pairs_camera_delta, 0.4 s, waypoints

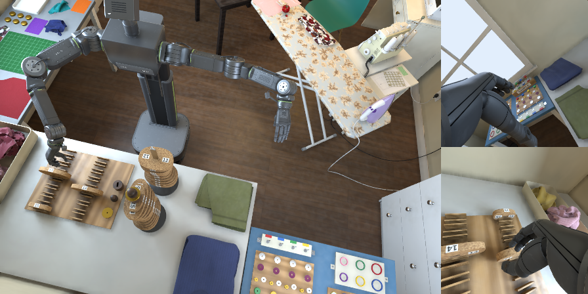R -804 78 1391, 17 51 84, -83 54 -16, 27, tips 13 20 105, 18 59 106, 4 60 105, -11 59 102, -23 61 92. L 251 -68 1246, -10 67 73, 5 -73 68, 81, tips 13 10 103, 18 -89 104, 3 -90 105, -11 -90 102, -24 -88 86. Base. Camera 1569, 8 -42 -90

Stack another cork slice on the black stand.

R: position x=-48 y=+19 z=+26 rotation rx=+6.7 ry=-24.3 rz=-15.3 grip=+1 thumb thumb_x=+0 thumb_y=+0 thumb_z=+0 middle middle_x=+0 middle_y=+0 middle_z=+0 ring ring_x=+0 ring_y=+0 ring_z=+0 little little_x=+0 little_y=+0 little_z=+0 | L: position x=+0 y=+0 z=+0 | base forward=+0 left=+0 turn_left=+0.0
